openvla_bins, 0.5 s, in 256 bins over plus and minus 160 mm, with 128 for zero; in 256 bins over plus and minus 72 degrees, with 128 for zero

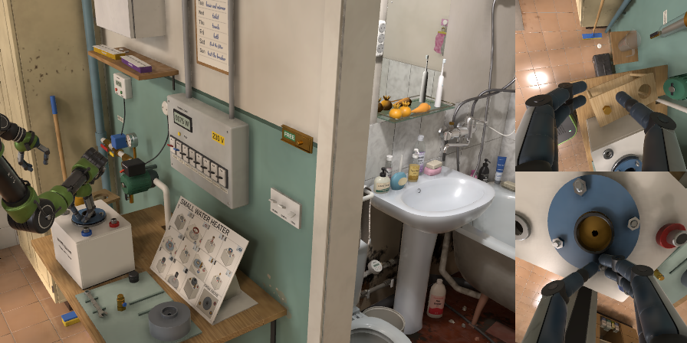R -627 163 2047, -1 92 39, 96 11 -25, 4, tips 0 -12 145, 12 6 147, -12 12 147. L -873 -30 2267, 10 73 68, 91 -34 23, 42, tips 0 30 146, 12 -28 146, -12 -29 147. Base. Camera 1207, 1 -92 -40

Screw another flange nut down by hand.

129 127 128 128 220 167 0 128 140 121 128 119 124 128 119 123 128 128 128 128 128 128 85 128 128 128 128 128 128 128 128 128 128 128 128
